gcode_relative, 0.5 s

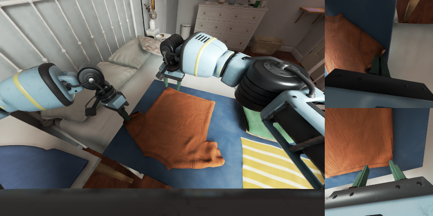R 663 -53 851, 10 -8 -99, 45 89 -3, 58. L 475 157 832, -13 -32 -94, 49 80 -34, 3. Base. Head 0 52. Camera 212 0 1233, 62 0 -78, 0 -100 0

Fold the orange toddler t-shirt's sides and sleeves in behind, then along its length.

T1 G91 G1 X12.4 Y27.3 Z-10.6 A-0.6 B-0.1 C-1.2 S40.1
T2 G91 G1 X0.0 Y0.0 Z0.0 A0.0 B0.0 C0.0 S3.5
